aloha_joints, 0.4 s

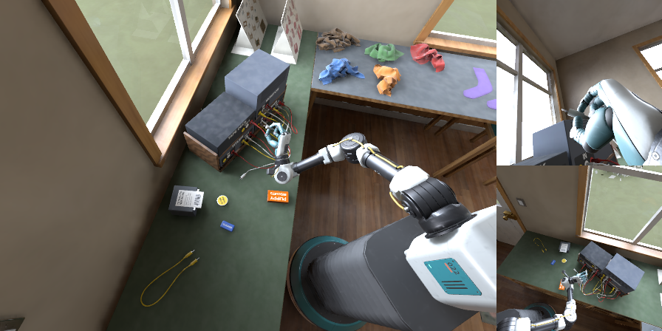R joints -26 58 78 -55 -109 163, 218 -714 274, 20 -98 8, -58 -5 81, 1, tips 18 34 106, 19 55 108, 7 45 63, -10 43 56, -22 42 51. Torso joints 345. Base. Camera 577 -194 1054, -22 -43 -88, -91 40 3
[-0.455, 1.004, 1.354, -0.951, -1.899, 2.849, 0.01, 0.018, 0.034, 0.106, 0.019, 0.055, 0.108, 0.007, 0.045, 0.063, -0.010, 0.043, 0.056, -0.022, 0.042, 0.051, 0.345, 0.000, 0.000, 0.000]

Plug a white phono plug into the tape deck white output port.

[-0.400, 0.963, 1.394, -0.694, -1.854, 2.756, 0.00, 0.019, 0.040, 0.104, 0.020, 0.049, 0.104, 0.007, 0.044, 0.063, -0.010, 0.043, 0.056, -0.021, 0.042, 0.051, 0.345, 0.000, 0.000, 0.000]
